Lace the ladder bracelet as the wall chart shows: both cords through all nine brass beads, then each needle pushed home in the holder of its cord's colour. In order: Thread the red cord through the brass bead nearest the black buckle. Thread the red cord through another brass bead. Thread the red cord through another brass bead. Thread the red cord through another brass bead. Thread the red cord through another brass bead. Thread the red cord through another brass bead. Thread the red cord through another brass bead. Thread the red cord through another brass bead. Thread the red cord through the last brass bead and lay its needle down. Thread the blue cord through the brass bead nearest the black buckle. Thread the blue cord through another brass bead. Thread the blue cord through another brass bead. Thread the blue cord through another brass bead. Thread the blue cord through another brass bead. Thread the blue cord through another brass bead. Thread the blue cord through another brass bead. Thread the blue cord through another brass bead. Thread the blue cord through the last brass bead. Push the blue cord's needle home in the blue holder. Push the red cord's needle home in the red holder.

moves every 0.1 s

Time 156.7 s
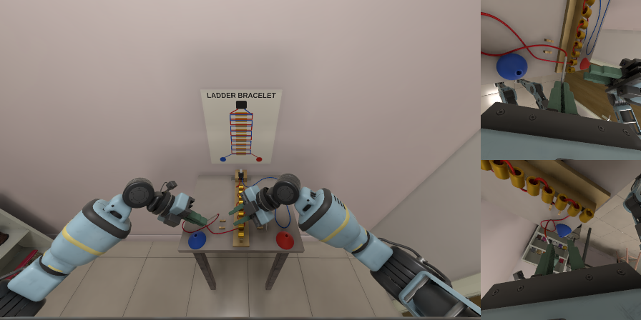C540 R493625320430571500547546424025e592605275 L475624317570571500571430497003e388603258 E500540

R477505504507494500500 L527507501498497497500
R480508502504496500500 L518506502
R484511501 L510504502
R487510500 L505502501
R492508500
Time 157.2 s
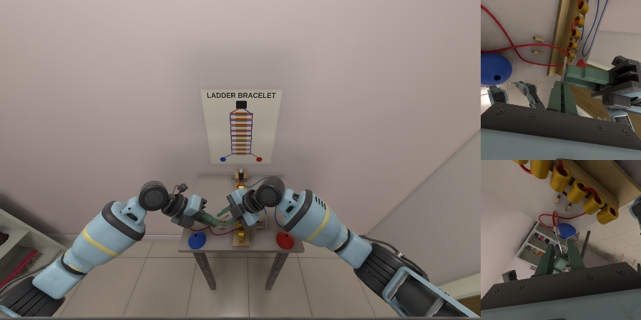C540 R484630321430571500551549429025e584606277 L482626318571570500570429499003e394606260 E500540

R495505500
R498503500
hold
hold
R500500500500500500475
hold
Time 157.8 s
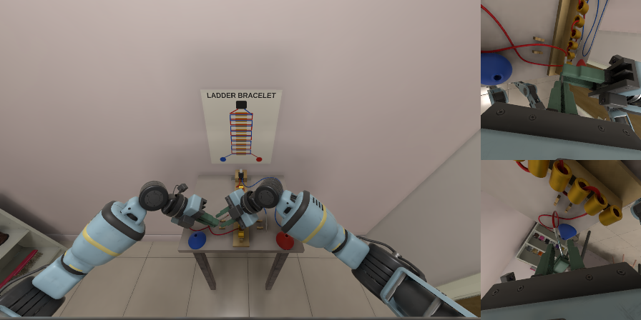C540 R483631321430571500550550429019e583607277 L482626318571570500570429499003e394606261 E500540

hold
L500500500
hold
hold
L500500500500499500521
hold
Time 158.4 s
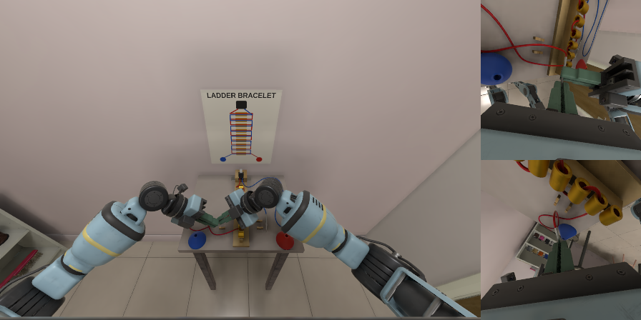C540 R483631321430571500550550429003e583607277 L482626318571570500570429500006e394606260 E500540

L500500500500500500500
hold
L498498500
L495494500
R500500500505494500500 L493492504
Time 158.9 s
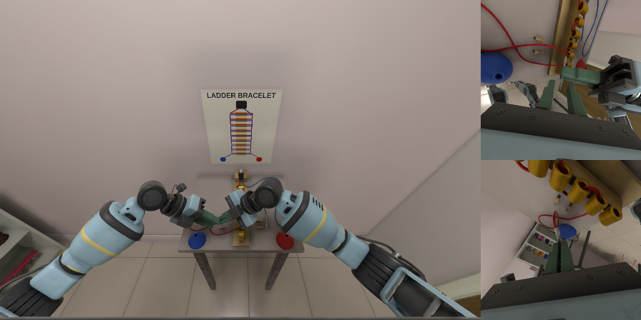C540 R483631321430571500550549429003e583607277 L481625318571570500570429500024e393606260 E500540

R500500500515484500500e506494504 L493493511
R500500500525475500500 L495496517
R501500501532468500500 L498498519
R500500500536464501500 L500500518
R500500500537463501500 L502501515500500501500
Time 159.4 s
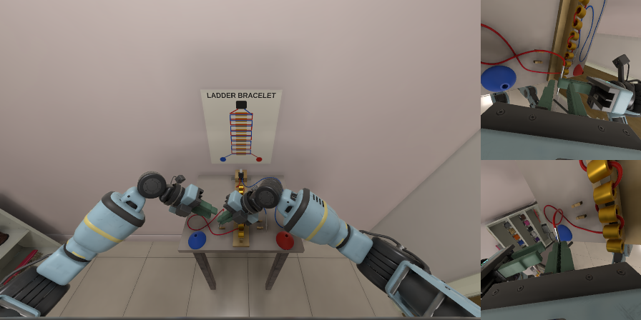C540 R483631321429571500570570489003e586603280 L479623326571570500570429500024e395604265 E500540

R501500500537464500500 L504503510
R500500500535466500500 L505505505
R500500500530470500500 L506506502
R500500500522478500500 L505505500
R500500501513487500500 L503503500
